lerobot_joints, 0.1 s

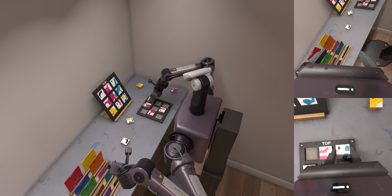R joints 111 84 -122 120 -57 -18 -59, 476 -351 43, 45 0 -89, 1 -100 0, 45. L joints 86 137 -51 138 -65 52 -132, 284 351 286, 49 -47 -73, -86 -40 -32, 110. Torso joints 703. Base. Camera -65 734 1180, 34 -65 -68, -89 -45 -3
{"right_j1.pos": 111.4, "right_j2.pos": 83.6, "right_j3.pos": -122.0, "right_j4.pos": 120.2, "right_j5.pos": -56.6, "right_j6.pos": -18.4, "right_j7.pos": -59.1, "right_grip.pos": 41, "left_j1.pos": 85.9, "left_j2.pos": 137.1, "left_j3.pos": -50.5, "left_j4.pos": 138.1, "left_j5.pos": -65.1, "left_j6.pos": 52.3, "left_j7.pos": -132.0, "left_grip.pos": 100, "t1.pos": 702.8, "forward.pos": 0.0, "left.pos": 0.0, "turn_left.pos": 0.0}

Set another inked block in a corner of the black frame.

{"right_j1.pos": 110.3, "right_j2.pos": 83.7, "right_j3.pos": -122.5, "right_j4.pos": 119.9, "right_j5.pos": -55.0, "right_j6.pos": -19.0, "right_j7.pos": -59.9, "right_grip.pos": 32, "left_j1.pos": 85.9, "left_j2.pos": 137.1, "left_j3.pos": -50.5, "left_j4.pos": 138.1, "left_j5.pos": -65.1, "left_j6.pos": 52.3, "left_j7.pos": -132.0, "left_grip.pos": 100, "t1.pos": 702.9, "forward.pos": -0.1, "left.pos": -0.1, "turn_left.pos": 0.0}
